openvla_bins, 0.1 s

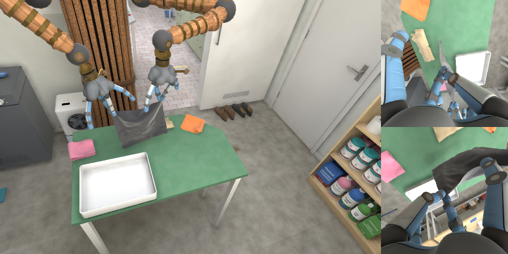R -363 -71 999, 22 72 65, 69 36 -63, 0, tips 0 -10 182, 115 0 177, -1 6 182, -116 0 177. L -137 -144 1052, -9 71 70, 82 46 -35, 0, tips 0 -1 179, 116 0 177, -5 -12 184, -115 0 177. Base. Camera 1860, 9 -70 -70

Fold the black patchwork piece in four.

128 127 126 129 119 131 0 128 128 128 128 128 128 128 128 128 128 128 128 129 133 130 128 128 128 0 128 128 128 128 128 128 128 128 128 128 128 128 128 128 128
